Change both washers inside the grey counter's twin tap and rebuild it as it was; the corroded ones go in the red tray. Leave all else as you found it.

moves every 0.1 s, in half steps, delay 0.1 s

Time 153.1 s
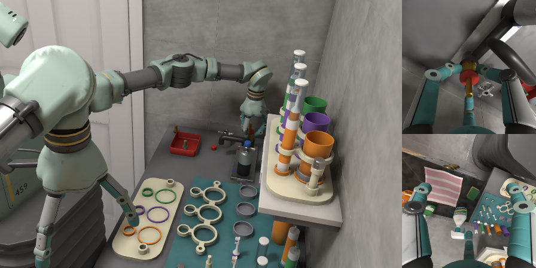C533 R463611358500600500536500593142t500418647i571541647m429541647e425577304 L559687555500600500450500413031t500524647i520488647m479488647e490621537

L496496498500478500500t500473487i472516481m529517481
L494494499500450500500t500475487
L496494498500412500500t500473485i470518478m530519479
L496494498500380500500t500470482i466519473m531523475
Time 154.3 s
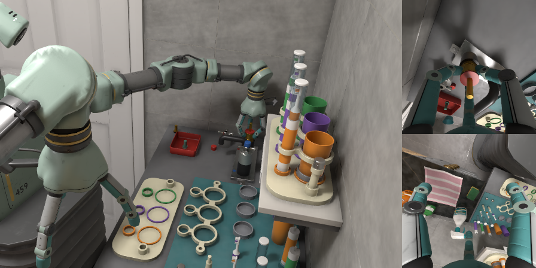C533 R463611358500600500536500593142t500418647i571541647m429541647e425577304 L559687555500600500586500449026t500521646i516489646m481489646e491623537

L498494497502346499500t500473485i472518479m529521478
L498494497500344500500t500470482i469521474m532523474e507496492
L498494497500346500500t500467480i466523471m535525470
L499494498500344500500
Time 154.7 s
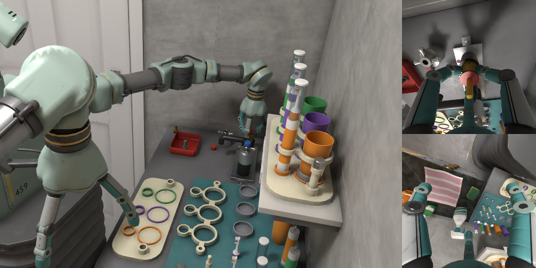C533 R463611358500600500536500593142t500418647i571541647m429541647e425577304 L559687555500600500596500528026t500521646i516489646m481489646e490623537

L499494498501346502500
L499494498501346502500t500468480
L499494498501346502500
L499494498502344499500
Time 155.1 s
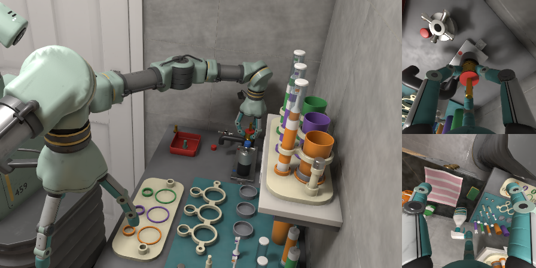C533 R463611358500600500536500593142t500418647i571541647m429541647e425577304 L559687555500600500546501589026t500521646i517489646m481489646e491623537

L497494500502344499500
L497494500502346499500
L498494501500346500500
L498494501500346500500
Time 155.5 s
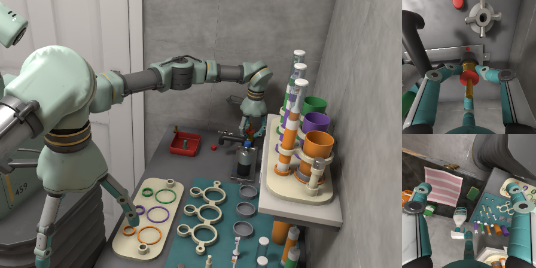C533 R463611358500600500536500593142t500418647i571541647m429541647e425577304 L559687555500600500466500594026t500521646i517489646m482489646e490624537

L498494501500344500500
L496494501500344500500
L496494501500344500500
L496494501502348499500t500472484i470520476m531521477
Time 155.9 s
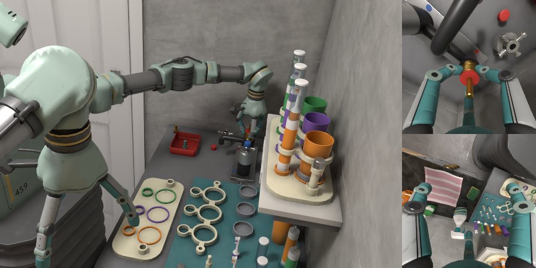C533 R463611358500600500536500593142t500418647i571541647m429541647e425577304 L559687555500600500408500540026t500521646i517489646m482489646e491624536

L496494501502370499500t500487495i486510493m514511493
L496494501502400499500t500501500i500500501m500500501
L496494501500436500500t500502500i501499500m499499500
L494496499t500502499i502498499m498499499
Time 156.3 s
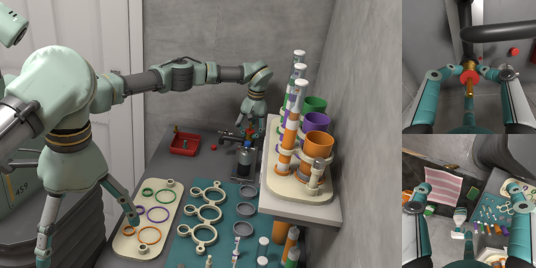C533 R464611358500600500536500593142t500418647i571541647m429541647e425577304 L559687555500600500403500475027t500522646i518489646m481489646e491625537

Lt500503499i502498499m496499499
Lt500505500i506496500m493498500
Lt500505500
hold
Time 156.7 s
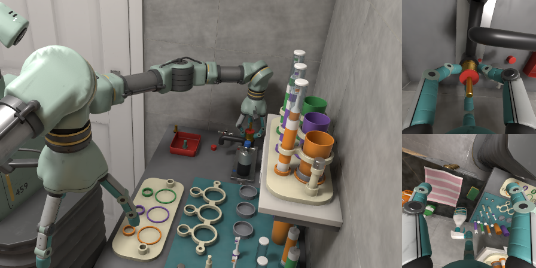C533 R463611358500600500536500593142t500418647i571541647m429541647e425577304 L559687555500600500410500456036t500527646i521487646m478487646e491625537

Lt500501500i502499500
hold
hold
L495496496
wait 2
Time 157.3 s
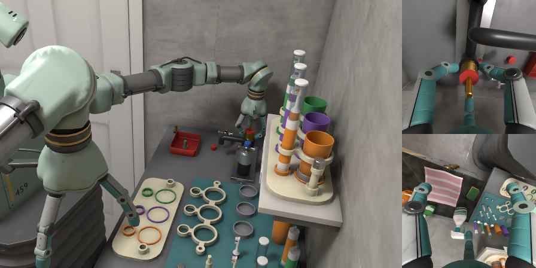C533 R463611358500600500536500593142t500418647i571541647m429541647e425577304 L559687555500600500410500456044t500530646i526485647m474485646e491625537

hold
L496496498500526500500
L496496498500554500500
L496496498500592500500
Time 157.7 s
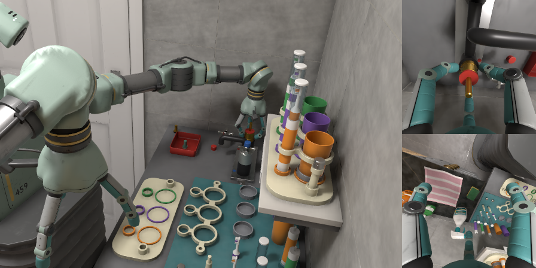C533 R463611358500600500536500593142t500418647i571541647m429541647e425577304 L559687555500600500408500460044t500530646i526485647m474485646e490625537

L496496498499618498500
L496496498499636498500
L496496498500644500500
L496496498500648500500
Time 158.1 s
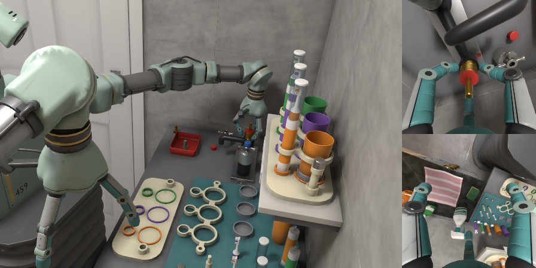C533 R463611358500600500536500593142t500418647i571541647m429541647e425577304 L559687555500600499402500519044t500530646i526485647m474485646e490625537

L496496498500648500500
L496496498500648500500
L496496498500648500500
L496496498500648500500
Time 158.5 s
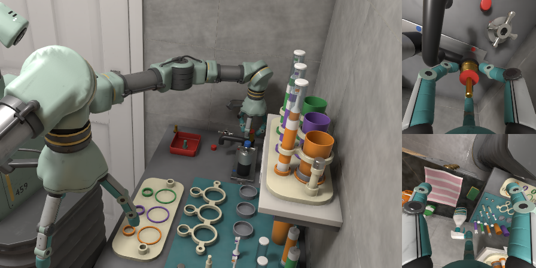C533 R463611358500600500536500593142t500418647i571541647m429541647e425577304 L559687555500600500436500577044t500530646i526485647m474485646e491624537

L496496498500648500500
L496496498499648498500
L496496498499648498500
L496496498499648498500
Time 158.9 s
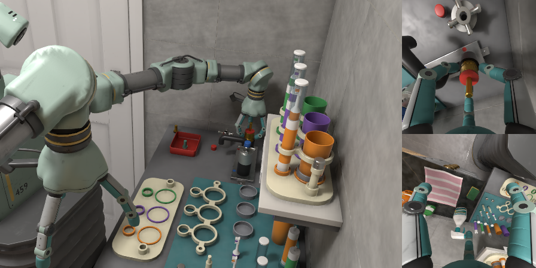C533 R463611358500600500536500593142t500418647i571541647m429541647e425577304 L559687555500600500518500598044t500530646i526485647m474485646e491623537

L496496498500648500500
L496494498502648499500
L496496498500646500500
L496496498500646500500
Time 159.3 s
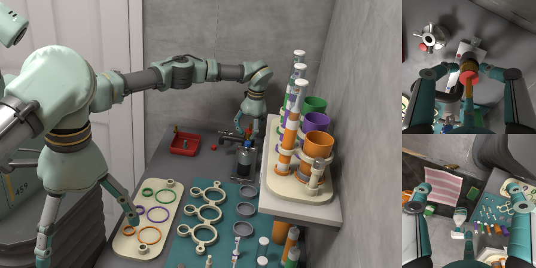C533 R463611358500600500536500593142t500418647i571541647m429541647e425577304 L559686555500600500582500557044t500530646i526485647m474485646e491623537

L494496499500646500500
L496496498500648500500
L496496498499648498500
L496496498500648500500
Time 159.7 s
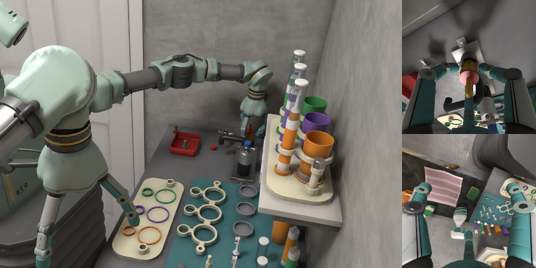C533 R463611358500600500536500593142t500418647i571541647m429541647e425577304 L559686555499600500599501483044t500530646i526485647m474485646e491622537

L496496498500648500500t500497500i497502500m503501500
L496496498500648500500t500496500i496503500m504502500
L496496498500644500500t500496500
L496496498499626498500t500496500i496503500m503502500
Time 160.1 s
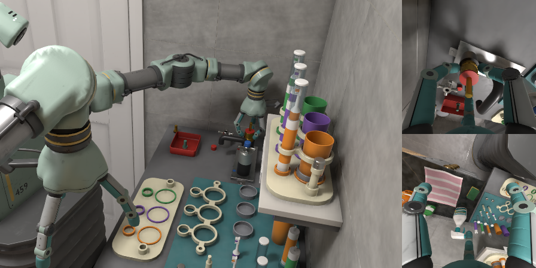C533 R463611358500600500536500593142t500418647i571541647m429541647e425577304 L559687555500600500558500419038t500527646i523486647m476486646e491621537

L496496498500602500500t500496500i496502500m503502500
L496496498500566500500t500496500i496502500m503502500
Lt500496500i500501500m503502500
Lt500501500m503502500
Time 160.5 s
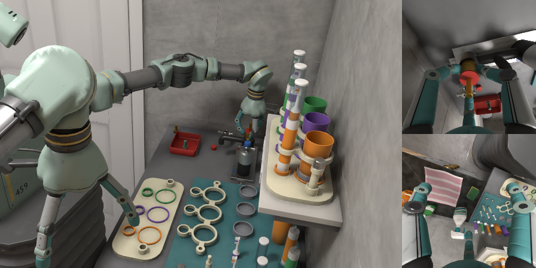C533 R463611358500600500536500593142t500418647i571541647m429541647e425577304 L559687555500600500509500400031t500523647i520487647m479488646e491621537

L494496499500500500500t500496498i494504497m505503498
L494496499500474500500t500489495i484509492m515508493
L494496499499444498500t500484493i479512489m519510490
L496494498500408500500i480510490
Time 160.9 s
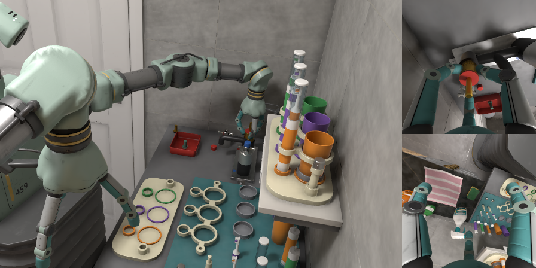C533 R463611358500600500536500593142t500418647i571541647m429541647e425577304 L559687555500600500511500401028t500522646i520490646m481489646e491621537

L494494499500380500500m517510491
L496494498500362500500m517511491
L496494498502354499500
L495494496502352499500
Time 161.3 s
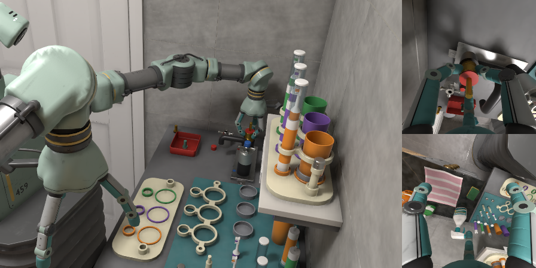C533 R463611358500600500536500593142t500418647i571541647m429541647e425577304 L559687555500600500566500425027t500521646i519490646m481489646e491621537

L495494496502352499500
L495494496500350500500
L496494498500350500500t500485493i479509489m518512489
L495494496500350500500t500484492i478510488m520513488
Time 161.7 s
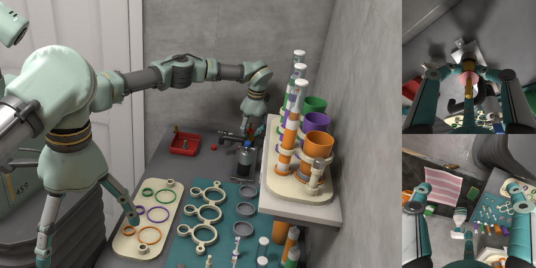C533 R463611358500600500536500593142t500418647i571541647m429541647e425577304 L559687555500600500600500493027t500521646i519490646m481489646e490622537

L495494496500350500500
L495494496500350500500t500484493
L495494496500350500500
L495494496500350500500t500482491i475511486m522514486
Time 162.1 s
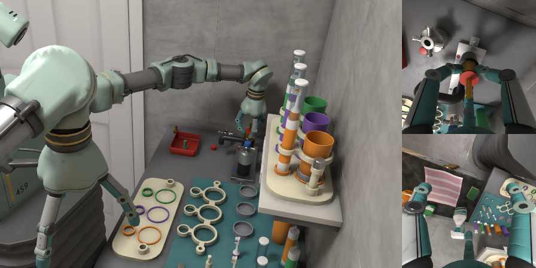C533 R463611358500600500536500593142t500418647i571541647m429541647e425577304 L559687555500600500575500566027t500521646i519490646m481489646e490623537

L496494498500350500500t500481491i474512486m523515486
L496494498500350500500t500484493i478509489m519513489
L496494498500350500500t500483492i477510488m521513487
L498494497500350500500t500482491i476511486m522514486
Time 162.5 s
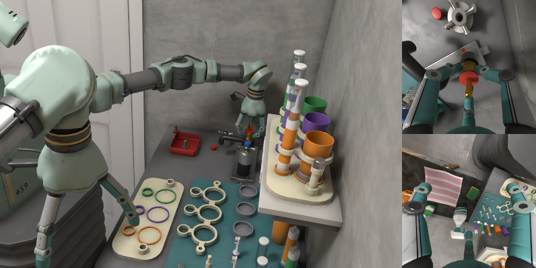C533 R463611358500600500536500593142t500418647i571541647m429541647e425577304 L559686555500600499505501600027t500521646i519490646m481489646e490623537

L498494497500350500500t500480490i474512484m524515484
L496494498500350500500
L496494498502352499500
L496494498502352499500
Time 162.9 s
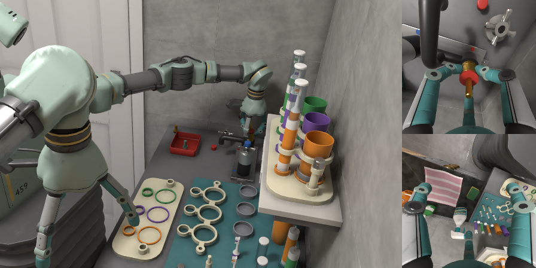C533 R463611358500600500536500593142t500418647i571541647m429541647e425577304 L559686555500600499433500574027t500521646i519490646m481489646e490624537

L496494498500350500500
L496494498500350500500
L497494500500354500500t500485493i480509489m519512489
L497494500500378500500t500495498i493503497m507504497
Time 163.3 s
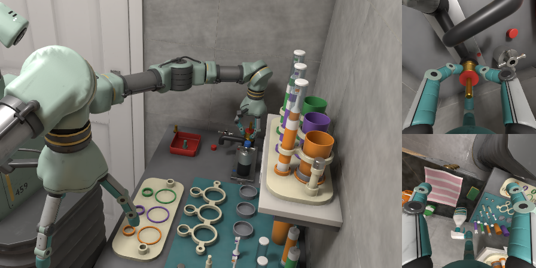C533 R463611358500600500536500593142t500418647i571541647m429541647e425577304 L559686555500600500400500505027t500521646i519490646m481489646e490625537

L496494498500410500500t500501500i501500500m499500500
L496494498500446500500t500502500i502499500m498499500
Lt500503500i502498500m497499500
L496496498t500504500i502497500m497498500
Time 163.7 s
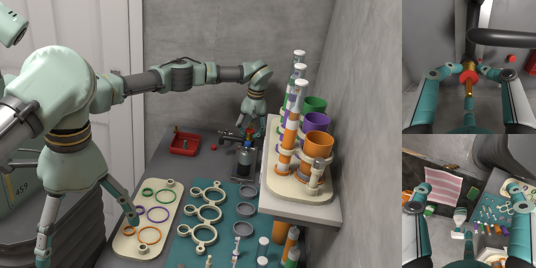C533 R463611358500600500536500593142t500418647i571541647m429541647e425577304 L559686555500600500409500458032t500524646i522490646m479488646e490625537

Lt500505500i505495500m495497500
Li504497500m496498500
Lt500503500i503498500
L496496498500504500500
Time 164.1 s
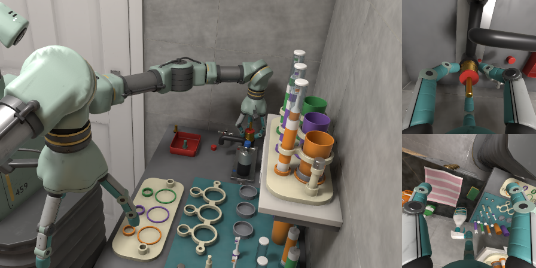C533 R463611358500600500536500593142t500418647i571541647m429541647e425577304 L559686555500600500410500456042t500529646i525486646m475486646e490625537

L496496498500526500500
L496496498500554500500
L496496498500590500500
L494496499500618500500
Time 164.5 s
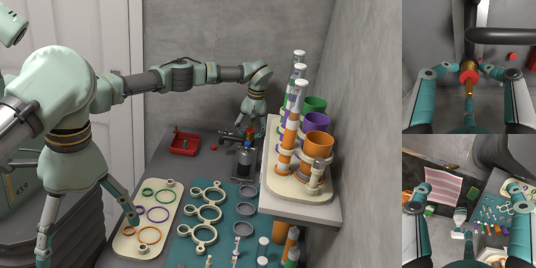C533 R463611358500600500536500593142t500418647i571541647m429541647e425577304 L559686555500600500406500465044t500530646i526485646m474486646e491625537

L494496499500636500500
L494496499500644497500
L496496498499646498500
L496496498500648500500
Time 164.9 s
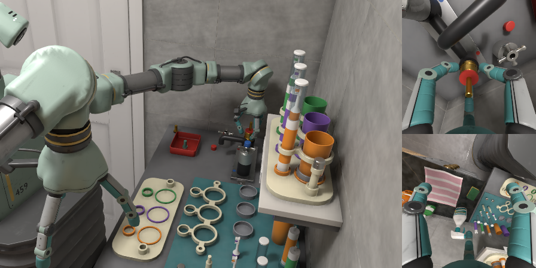C533 R463611358500600500536500593142t500418647i571541647m429541647e425577304 L559686555500600500407500538044t500530646i526485646m474486646e491625537

L496496498500648500500
L498496497500648500500
L496496498500648500500
L496496498500648500500
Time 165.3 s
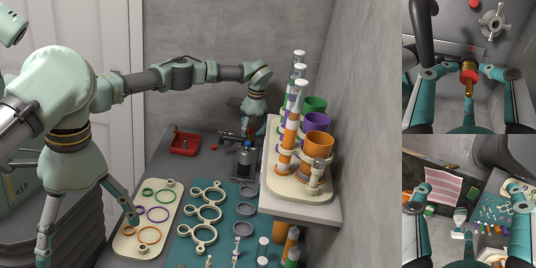C533 R463611358500600500536500593142t500418647i571541647m429541647e425577304 L559686555500600500461500592044t500530646i526485646m474486646e490624537

L496496498500648500500
L496496498500648500500
L496496498499648498500
L496496498499648498500
